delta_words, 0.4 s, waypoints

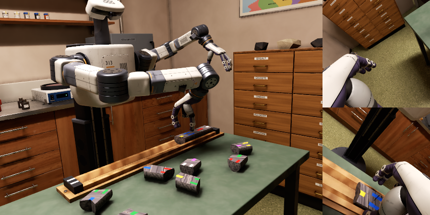R 71 284 962, 0 100 0, -66 0 75, 62, tips 15 8 124, 24 85 126, 7 85 126, -10 40 65, -22 39 59. L 283 100 1344, 0 100 0, -78 0 63, 96, tips 15 12 123, 21 -106 124, 4 -106 125, -13 -107 122, -28 -104 102. Base. Camera 366, -1 21 98, 100 6 0

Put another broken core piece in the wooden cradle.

R left 4 up 15 near 117 tipaway 2 cw 28 tipright 3t500500500i500500500m500500500r500501500l501500499 L right 0 B500500500
